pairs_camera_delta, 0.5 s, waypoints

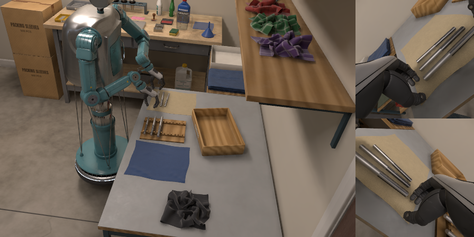R -168 -87 2003, -6 80 59, 99 13 -7, 30, tips 15 25 124, 21 69 125, 4 69 126. L -143 -214 2177, -6 80 60, -99 -12 7, 30, tips 15 -24 124, 22 -70 125, 4 -69 126. Base. Camera 1960, 6 -80 -59

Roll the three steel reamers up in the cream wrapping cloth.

R: position x=+1 y=+10 z=+6 rotation rx=+0.1 ry=+0.6 rz=-0.9 grip=+1 thumb thumb_x=+0 thumb_y=+0 thumb_z=+0 index index_x=+0 index_y=+0 index_z=+0 middle middle_x=+0 middle_y=-1 middle_z=+0 | L: position x=+1 y=+11 z=+7 rotation rx=-0.2 ry=+0.4 rz=-0.6 grip=+1 thumb thumb_x=+0 thumb_y=+0 thumb_z=+0 index index_x=+0 index_y=+0 index_z=+0 middle middle_x=+0 middle_y=+0 middle_z=+0 | base forward=+0 left=+0 turn_left=+0.0
